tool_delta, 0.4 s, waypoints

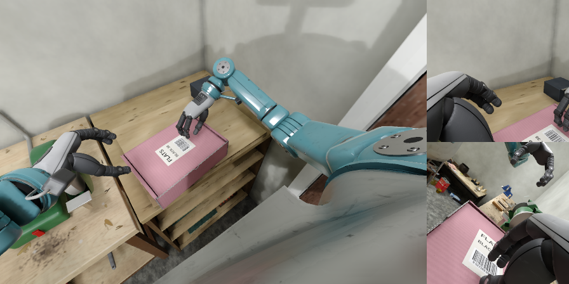R -74 448 394, -24 95 -21, -71 -32 -62, 22, tips 15 29 124, 22 66 126, 5 67 125. L -207 309 214, 45 76 48, 56 17 -81, 74, tips 16 -2 124, 21 -91 126, 4 -91 126. Base. Head -34 52. Camera 582, 0 78 62, 100 0 0

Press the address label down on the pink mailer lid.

R517502508550500500507t500496500i500504500m500502500 L500500500500500500501t500500500i500500500m500500500 B500500500
